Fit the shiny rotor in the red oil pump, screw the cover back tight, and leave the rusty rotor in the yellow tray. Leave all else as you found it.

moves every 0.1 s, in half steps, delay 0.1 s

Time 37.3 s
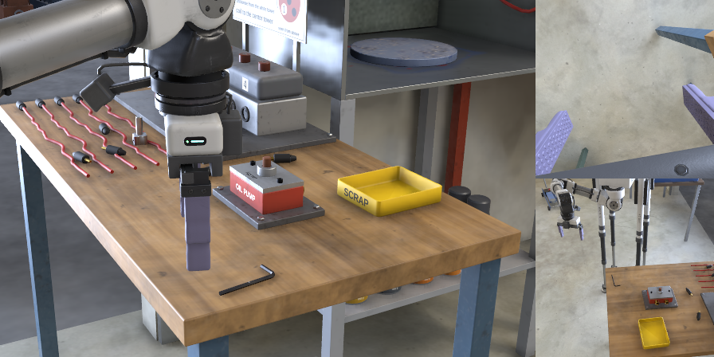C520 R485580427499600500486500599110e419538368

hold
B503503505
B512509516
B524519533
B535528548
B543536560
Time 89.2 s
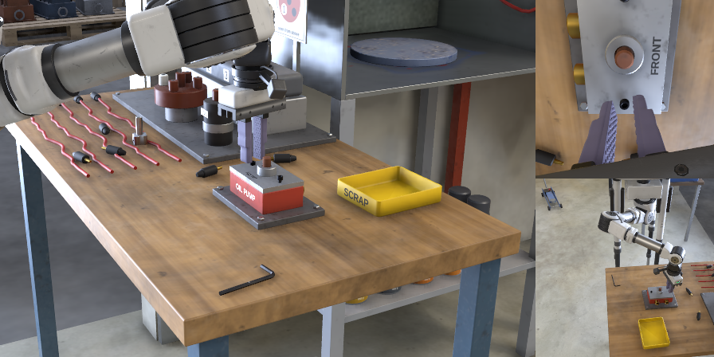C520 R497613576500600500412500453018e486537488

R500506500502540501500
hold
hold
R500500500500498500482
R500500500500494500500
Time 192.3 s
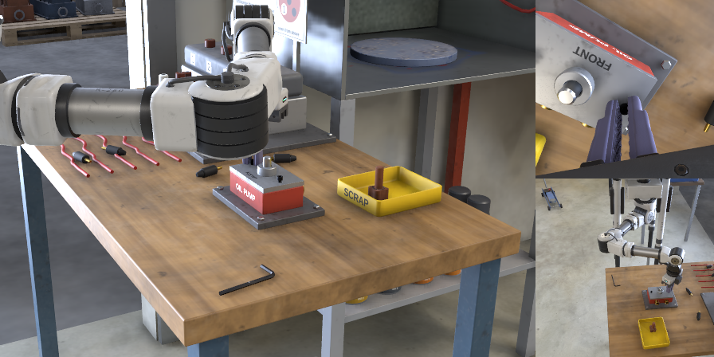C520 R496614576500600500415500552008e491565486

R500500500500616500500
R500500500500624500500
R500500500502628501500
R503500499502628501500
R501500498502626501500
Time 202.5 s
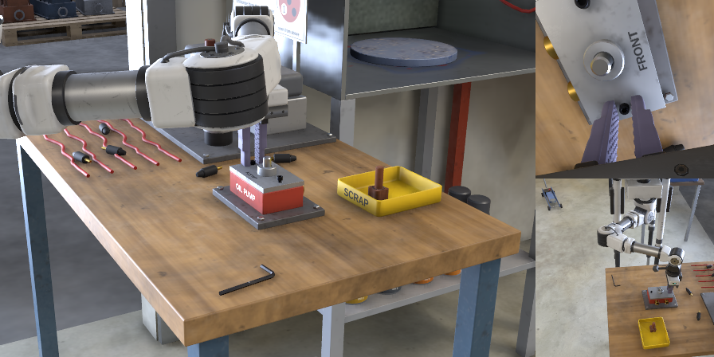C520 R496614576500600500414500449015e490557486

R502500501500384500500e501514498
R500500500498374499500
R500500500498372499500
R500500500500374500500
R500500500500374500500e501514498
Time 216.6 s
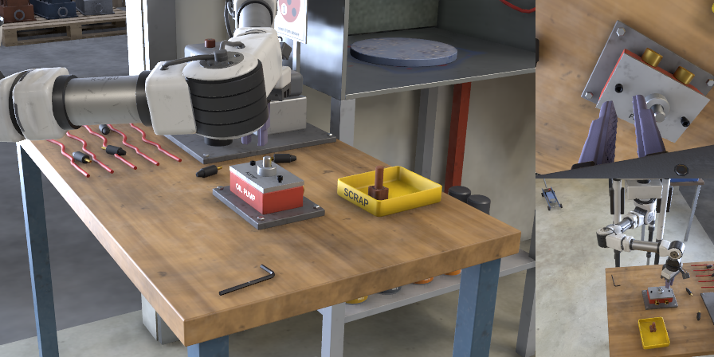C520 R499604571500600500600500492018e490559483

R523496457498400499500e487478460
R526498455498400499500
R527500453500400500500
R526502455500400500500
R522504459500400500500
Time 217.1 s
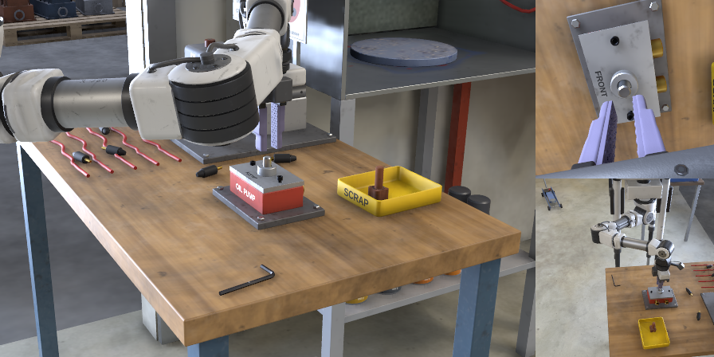C520 R505604560500600500570500572018e487558473

R517506466498400499500e488492471
R512512477498400499500e490484478
R508518486498400499500
R505526493500400500500
R504528495500400500500
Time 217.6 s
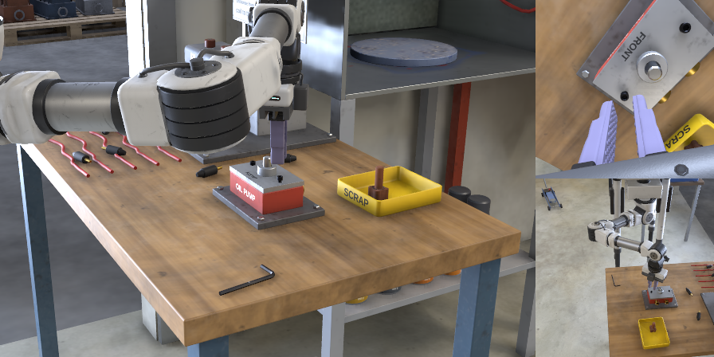C520 R508608555500600500489500599018e485559468

R501528498500400500500
R500526500498400499500
R499520502498400499500
R500514500500406500500
R500512500500424500500
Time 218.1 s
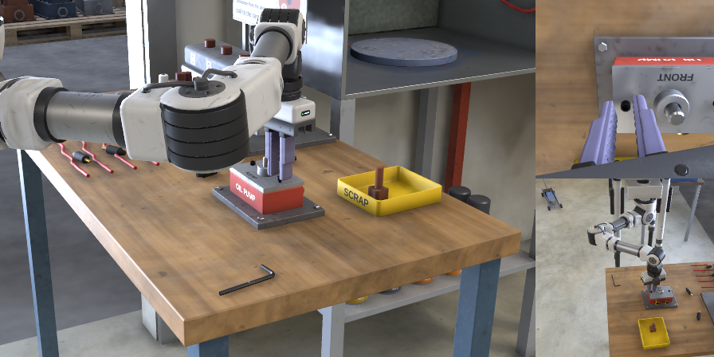C520 R508613555500600500418500557018e485564468

R500510500500450500500
R500506500500476500500
R500502500500492500500
hold
hold
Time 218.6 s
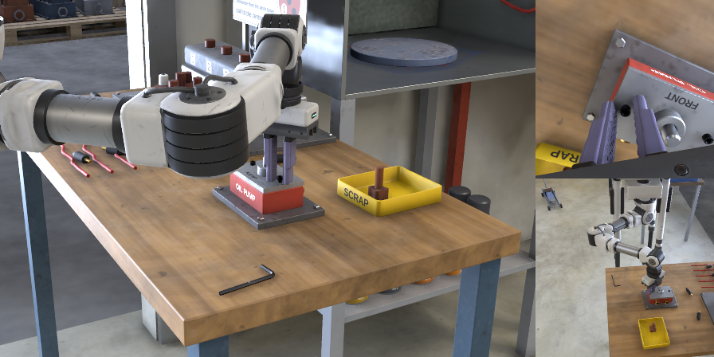C520 R508614555500600500409500542018e485565468

R500500500500502500482
R500500500500506500500
R500500500500514500500
R500500500500524500500
R500500500500548500500
R500500500500576500500
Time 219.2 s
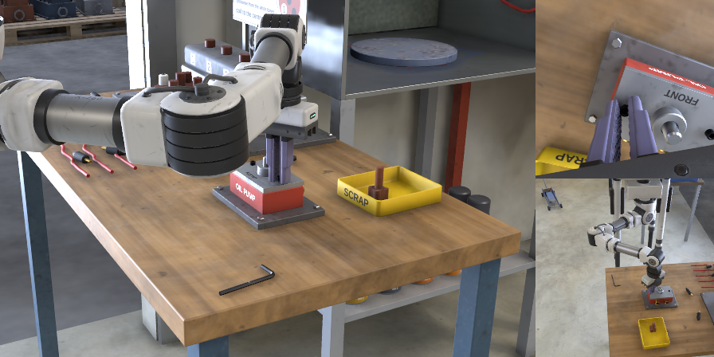C520 R508614555500600500416500554009e485564468

R500500500500600500500e500498500
R500500500500616500500
R500500500502624501500
R500500500503626499500
R501500498500626500500e499496497
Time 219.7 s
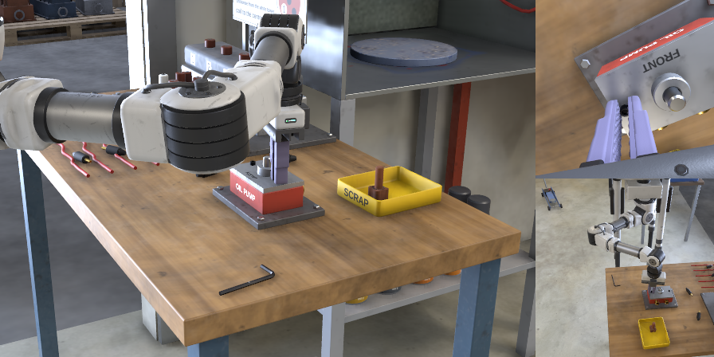C520 R507614556500600500506500600009e485563468

R501500498500626500500
R501500498500626500500
R501500498500626500500
R499500497500626500500
R499500497500626500500e499496497
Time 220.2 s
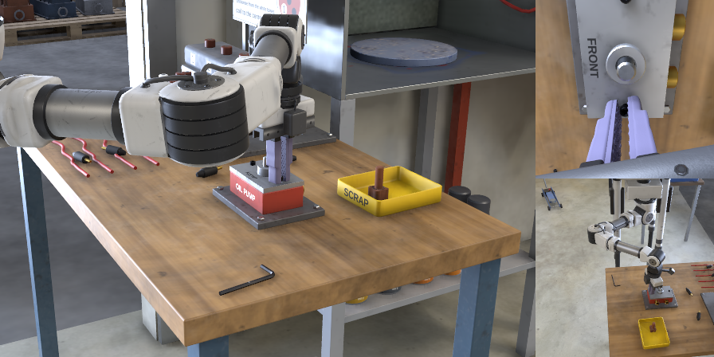C520 R508614556500600500587500549009e485561468

R500500496502626501500
R499500497502626501500
R497500497499626502500
R497500497499626502500
R497500497499626502500
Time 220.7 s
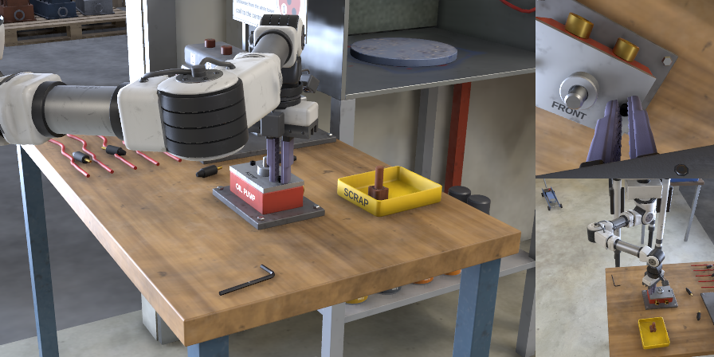C520 R508614556500600500583500444009e485558468

R497500497499626502500
R497500497499626502500e498488499
R496500498499626502500
R496500498502626501500
R496500498502626501500
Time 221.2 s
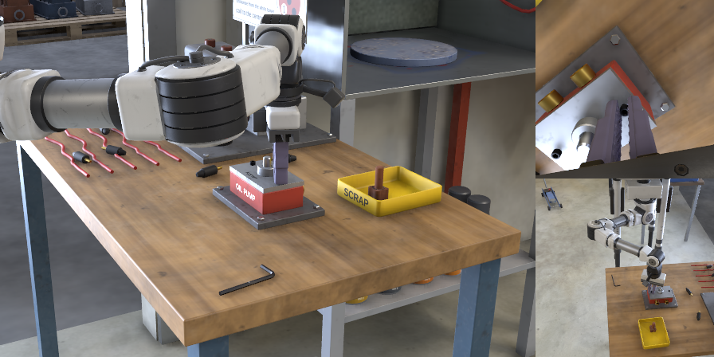C520 R508614555500600500486500401009e484555468

R496500498501626503500e498490499
R496500498499626502500
R496500500499624502500
R496500500501616503500
R497500501502576501500
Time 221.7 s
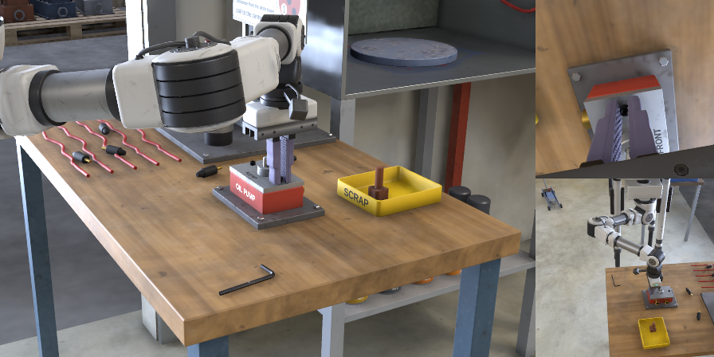C520 R508614555501600500405500468009e484550468

R497500501500532500500
hold
hold
R497500501500496500510
R497500501500494500506
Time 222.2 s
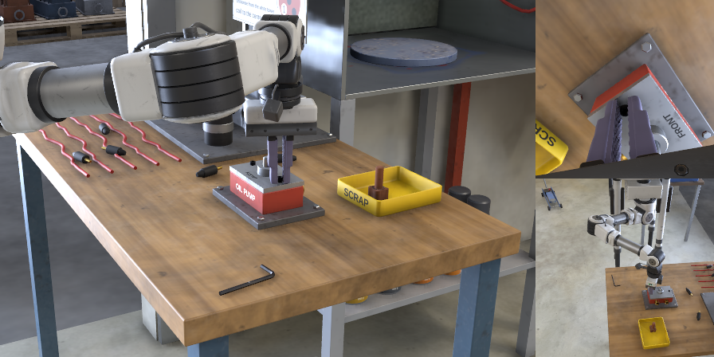C520 R508614555501600500400501491009e484549468

R497500501499486502500
R497500501499474502500
R497500501500450500500
R500500500500424500500
R501500498500398500500e503520499
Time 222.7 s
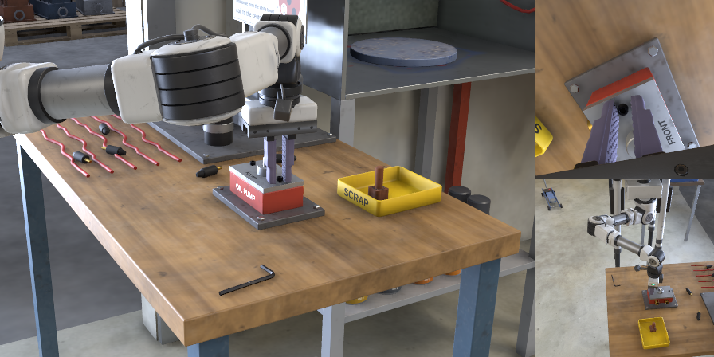C520 R507614555500600500413500451015e484551468

R500500500500382500500
R500500500500376500500
R500500500498374499500
R500500500498374499500
R500500500500372500500e503520499
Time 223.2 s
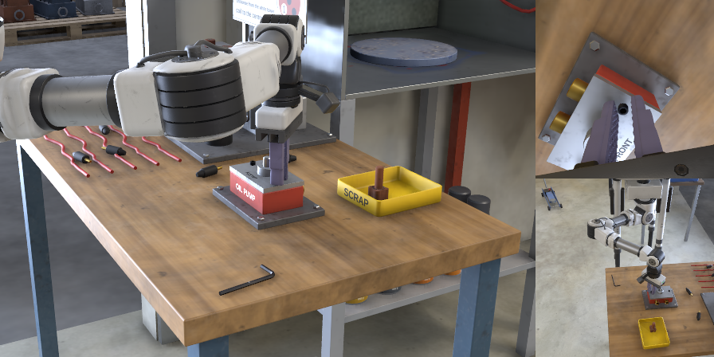C520 R507614555500600500493500400015e484555468

R500500500500372500500
R500500500500374500500
R500500500498374499500
R500500500498374499500
R500500500500372500500
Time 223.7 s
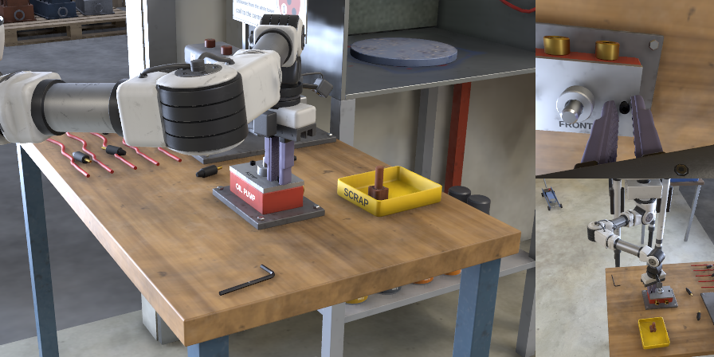C520 R507614555500600499587500450015e485559468

R500500500500372500500
R500500500500374500500e501516498
R500500500500374500500
R500500500498374499500
R500500500498372499500
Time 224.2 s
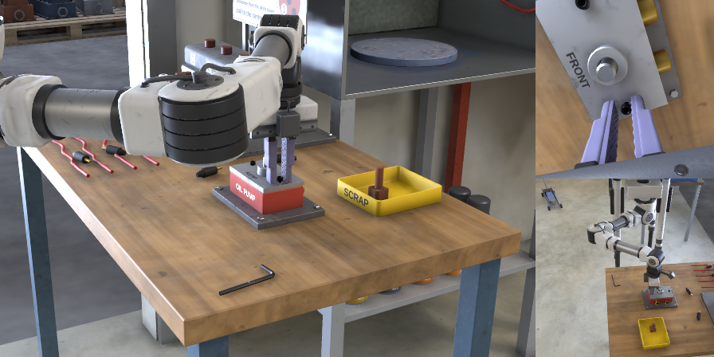C520 R507614555500600500583500556015e485562468

R500498500500372500500
R500500500500374500500
R500500500498374499500e501512503
R500500500498374499500
R500500500500374500500
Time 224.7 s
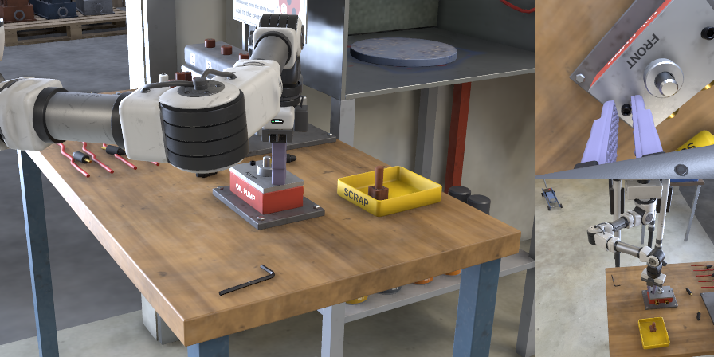C520 R507614555500600500485500599015e485564468

R500498500500374500500
R500500500498372499500
R500500500498380499500
R500500500500422500500
R500500500500468500500
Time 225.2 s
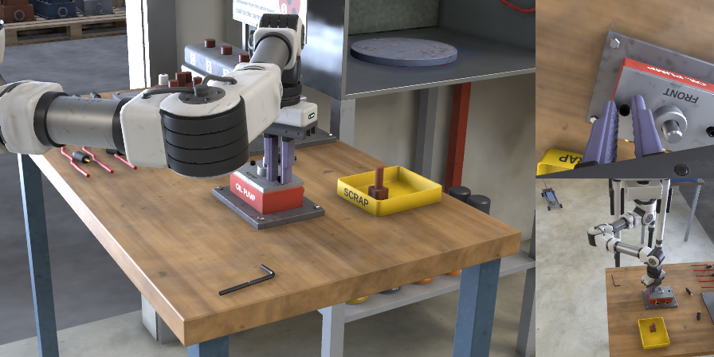C520 R507614555500600500408500540015e485565468

hold
hold
R500500500500504500485
R500500500500506500500
R500500500500512500500
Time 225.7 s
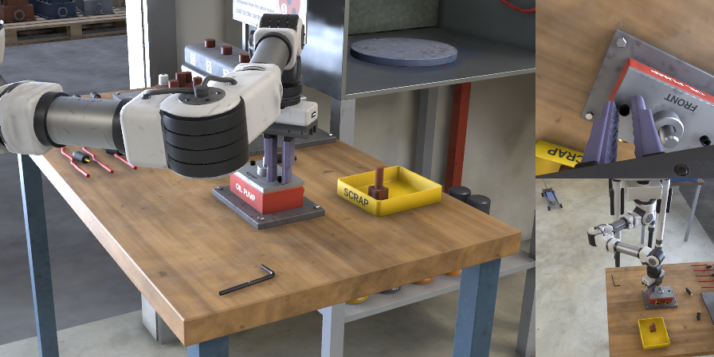C520 R508614555500600500409500542009e485565468

R500500500500524500500
R500500500500550500500
R500500500500576500500
R500500500502600501500
R500500500502616501500
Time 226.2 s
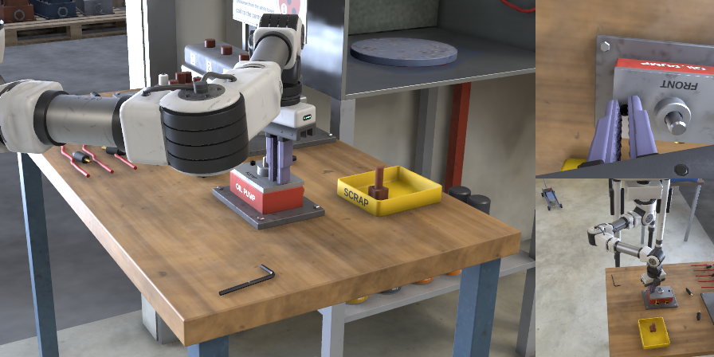C520 R507614555500600500449500586009e485564468

R500500500502626501500
R500500500500628500500e500496500
R501500498500626500500
R501500498502626501500
R501500498502626501500
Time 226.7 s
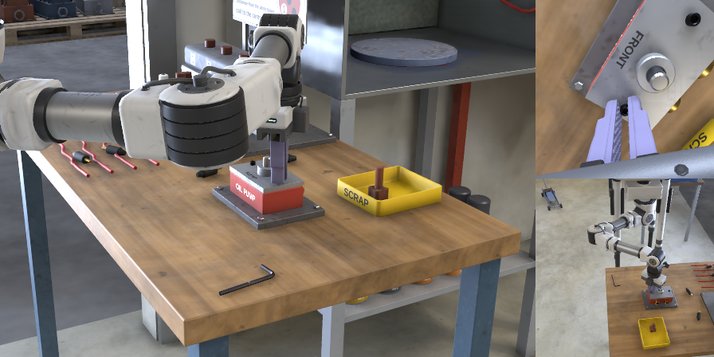C520 R507614556500600500546500589009e485562468

R501500498500628500500
R501500498500628500500
R499500497500628500500
R500500496500626500500
R500500496499626502500
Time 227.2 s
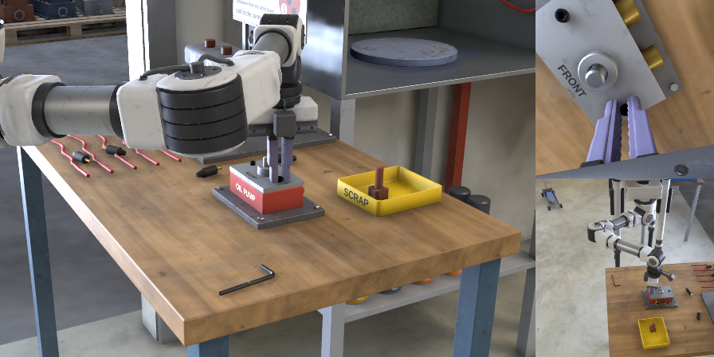C520 R508614556501600500599500487009e485558468

R499500497499626502500e498490499
R497500497500628500500
R497502497500626500500
R497502497501626503500
R497502497501626503500
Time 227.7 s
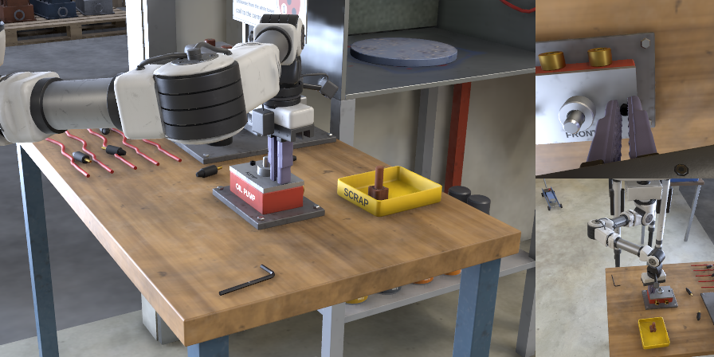C520 R508614556501600500542500409008e484554468

R496502498499628502500e498486499
R496502498499628502500
R496502498501626503500
R496502500501626503500
R496502500501626503500
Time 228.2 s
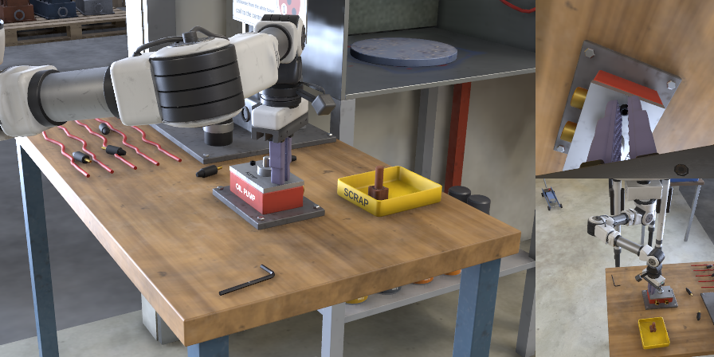C520 R508614555500600500428500431008e483549468

R496502500499626502500
R497502501500618500500e497482503
R497502501502578501500
hold
hold
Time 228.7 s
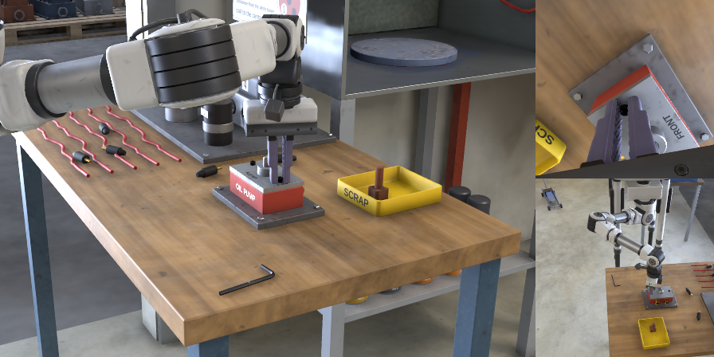C520 R508614555501600500400501491008e482546468

hold
R497502501499498502510
R497502501499494502506
R497502501500486500500
R497502501500474500500
R499500502500450500500
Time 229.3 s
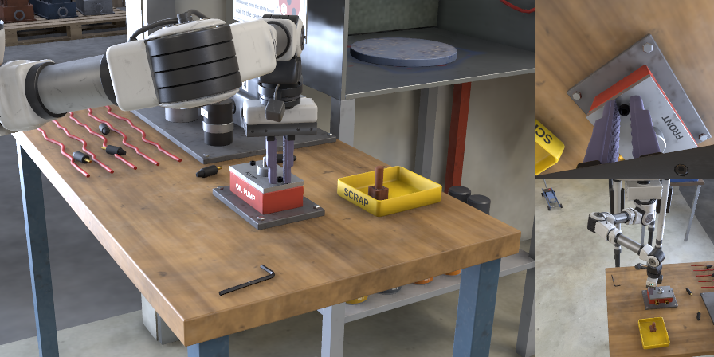C520 R507615555500600500402500482014e483546469

R500500500500424500500
R500500500500400500500
R500500500498384499500
R502498501498376499500
R500500500498374499500
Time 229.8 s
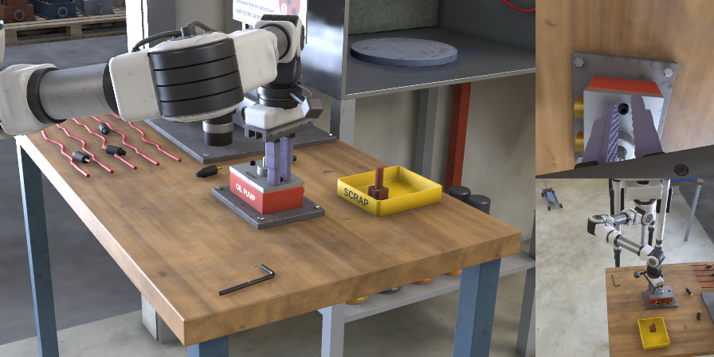C520 R508614555500600500451500413014e483550468

R500500500500372500500
R500500500500372500500e503524497
R500500500500374500500
R501500498498374499500
R500500500498374499500
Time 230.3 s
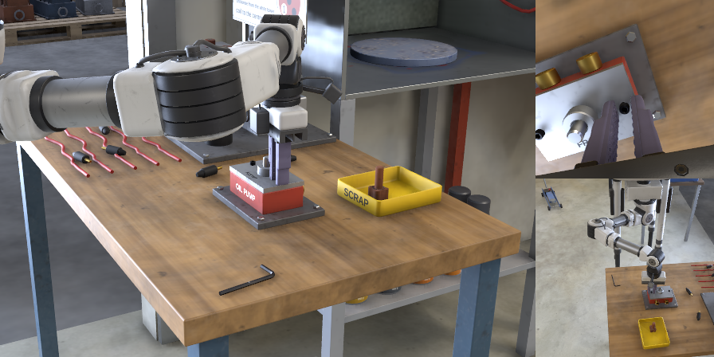C520 R508614555500600500565500424014e484555468

R500500500498374499500
R500500500500374500500
R500500500500374500500e503524499
R500500500500374500500
R500500500498374499500
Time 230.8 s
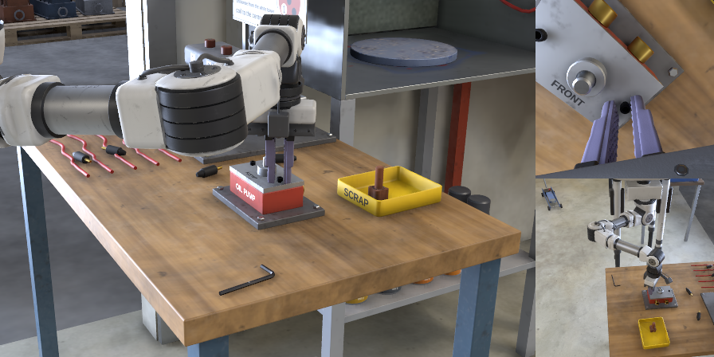C520 R508614555500600500599500514014e485560467

R500500500498374499500
R500500500498374499500
R500500500500374500500
R500500500500374500500
R500500500498374499500
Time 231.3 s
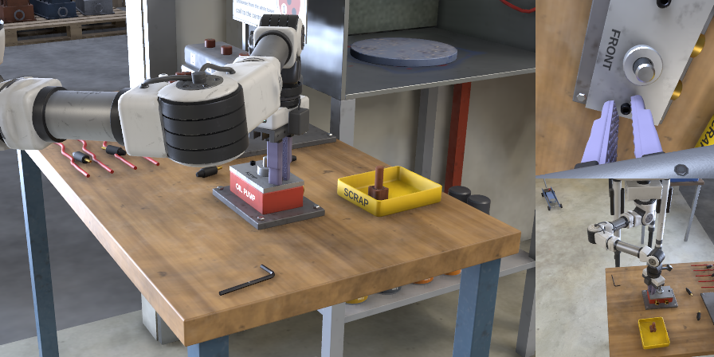C520 R508614555500600500531500595014e485562467

R500500500498372499500
R500498500498372499500
R500498500500374500500e501512503
R500500500500374500500
R500502500498382499500
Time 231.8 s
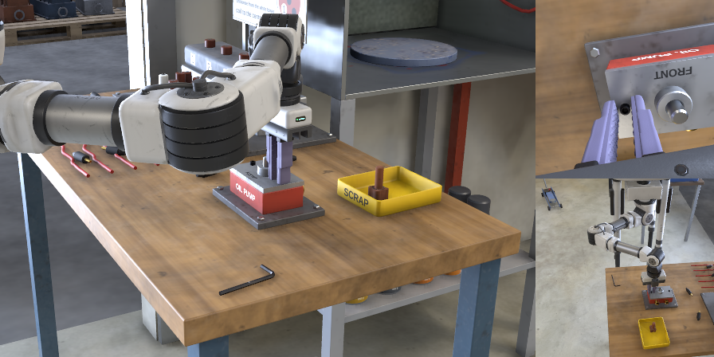C520 R507614555500600500428500570014e485565468

R500500500498424499500
R500500500500468500500
R500500500500494500500
hold
R500500500500502500486
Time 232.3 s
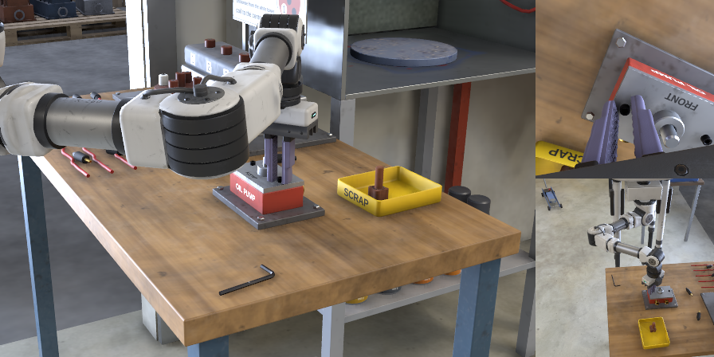C520 R507614555500600500409500541014e485565468

hold
R500500500500506500500
R500500500500514500500
R500500500500524500500
R500500500500548500500
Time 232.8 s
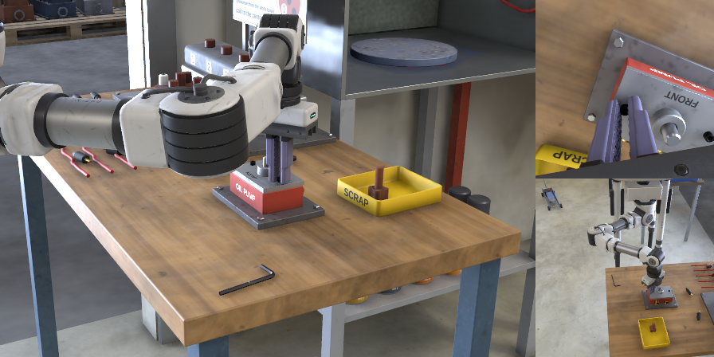C520 R508614555500600500415500553009e485565468

R500500500500576500500
R500500500500600500500e501498503
R500500500502616501500
R500500500502624501500
R500500500502626501500
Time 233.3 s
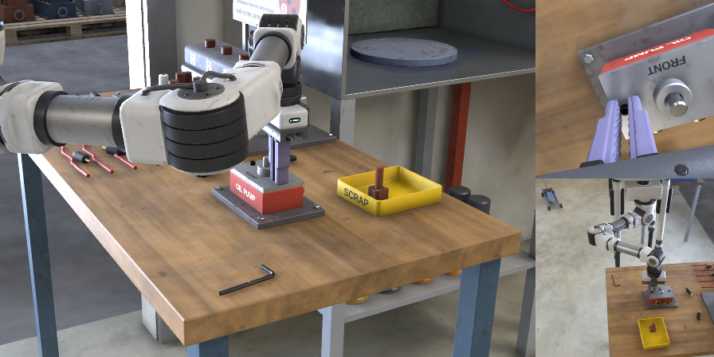C520 R507614556500600500493500600009e485563468

R501500498500626500500
R501500498500626500500
R501500498502626501500e499496497
R501500498502628501500
R501500498500628500500
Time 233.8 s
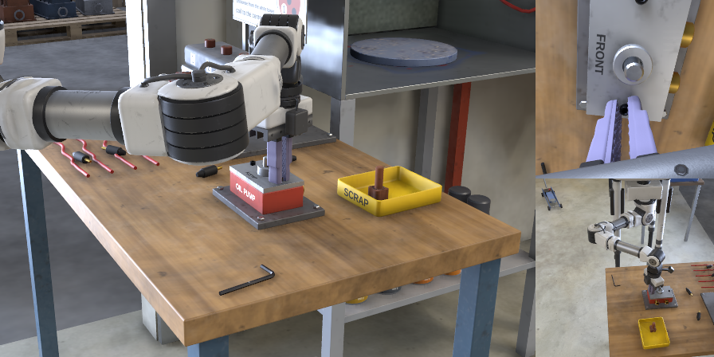C520 R508614556500600501581500559009e485561468

R499500497500626500500
R499500497500626500500
R499500497499626502500
R499500497499626502500
R497500497500626500500
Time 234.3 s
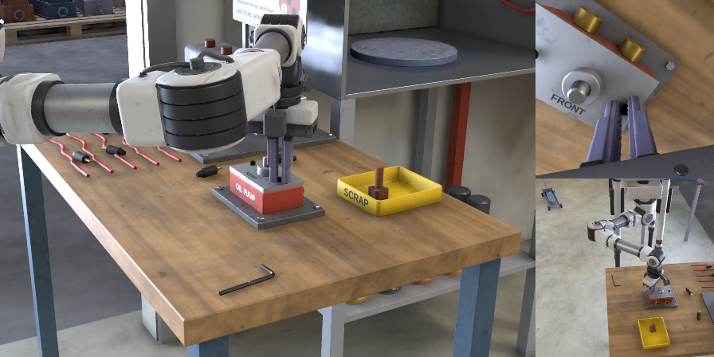C520 R508614556500600500589500454009e485557468

R497500497500626500500e497490497
R497500497501626503500
R497500497501626503500
R496500498499626502500
R496500498499626502500
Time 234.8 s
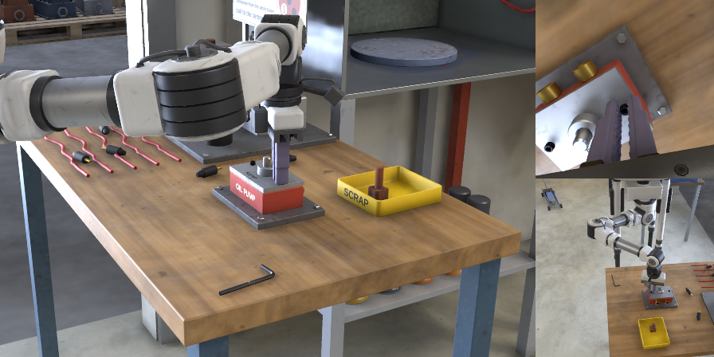C520 R508614555501600500498500400009e484553468

R496500498499626502500
R496500498502626501500
R496500500502626501500e497482503
R496502500501626503500
R497502501501618503500
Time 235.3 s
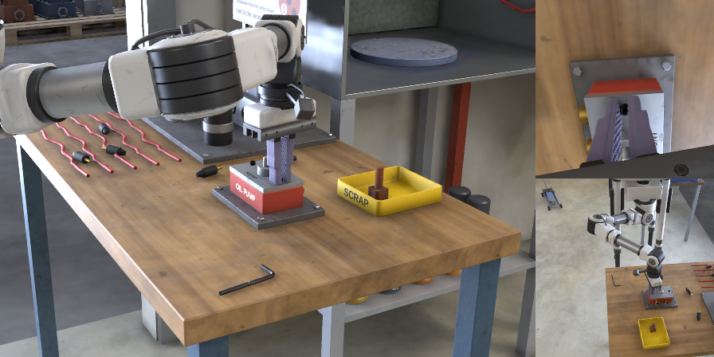C520 R508614555501600500409501458009e483548468

R497502501499578502500
R497500501500532500500
hold
hold
R497500501500496500510
R497500501500494500506
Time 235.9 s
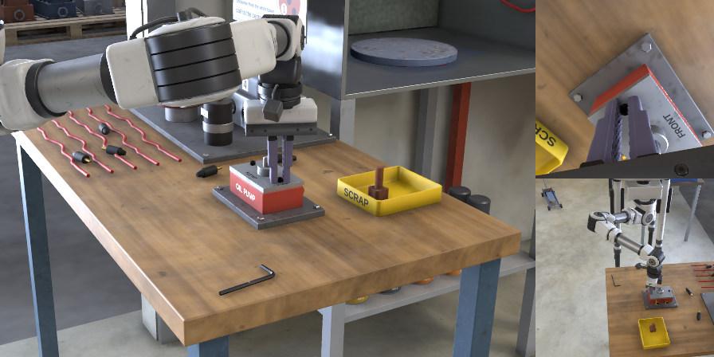C520 R508614555501600500400501492009e482545469

R497500501499486502500
R500500500499474502500
R500500500500450500500
R500500500500424500500
R500500500500400500500e504524495
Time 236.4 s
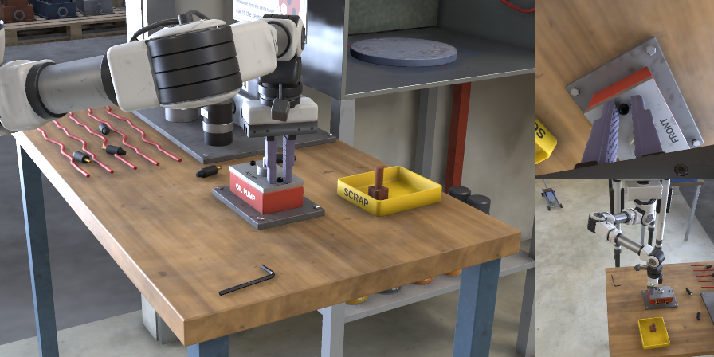C520 R507614555500600500406500466015e483547469

R502500501500384500500
R500500500500376500500
R500500500498374499500
R500500500498374499500
R500500500500372500500
